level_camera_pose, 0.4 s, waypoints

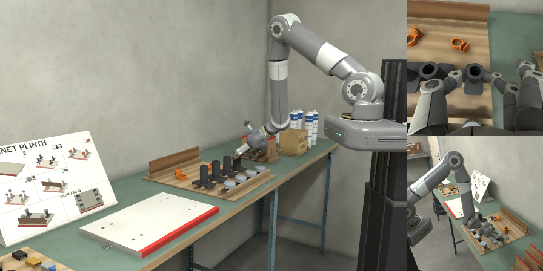R 174 453 1747, -60 69 42, 57 -1 82, 28, tips 0 -27 175, 30 95 176, 0 24 177, -30 95 176. Base. Camera 535, 0 20 98, 100 -1 0
R543613687440569542557499582028t500500500i500500500m500500500r500500500 B500500500

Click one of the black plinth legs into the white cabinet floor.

R542598685440569541557499582013t500533485m500452473
